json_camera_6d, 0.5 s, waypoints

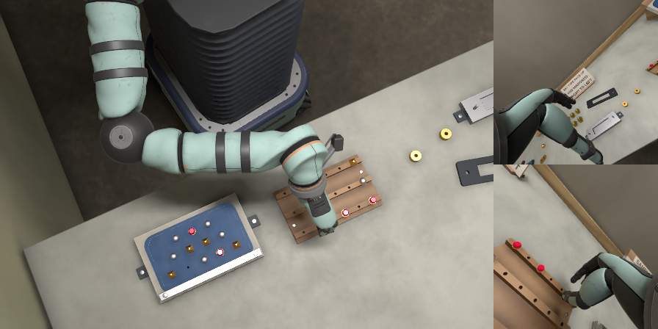R 137 102 1215, -1 24 97, 40 89 -22, 10, tips 13 23 104, 13 55 106, 6 37 62. L 427 -269 1068, 0 24 97, -54 -81 21, 81, tips 13 10 103, 18 -89 104, 3 -90 105. Base. Camera 1265, 0 -25 -97
{"right": {"position": [0.137, 0.102, 1.215], "rotation": [0.917, -0.387, 0.102, 0.400, 0.890, -0.219], "gripper": 0.010, "thumb": [0.013, 0.023, 0.104], "index": [0.013, 0.055, 0.106], "middle": [0.006, 0.037, 0.062]}, "left": {"position": [0.427, -0.269, 1.068], "rotation": [-0.839, 0.528, -0.132, -0.544, -0.813, 0.205], "gripper": 0.081, "thumb": [0.013, 0.010, 0.103], "index": [0.018, -0.089, 0.104], "middle": [0.003, -0.090, 0.105]}, "base": [0.000, 0.000, 0.000]}

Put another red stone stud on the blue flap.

{"right": {"position": [0.192, 0.089, 1.233], "rotation": [0.916, -0.388, 0.099, 0.401, 0.889, -0.224], "gripper": 0.010, "thumb": [0.013, 0.024, 0.104], "index": [0.013, 0.055, 0.105], "middle": [0.006, 0.036, 0.062]}, "left": {"position": [0.427, -0.269, 1.068], "rotation": [-0.839, 0.527, -0.134, -0.544, -0.814, 0.205], "gripper": 0.081, "thumb": [0.013, 0.010, 0.103], "index": [0.018, -0.089, 0.104], "middle": [0.003, -0.090, 0.105]}, "base": [0.000, 0.000, 0.000]}
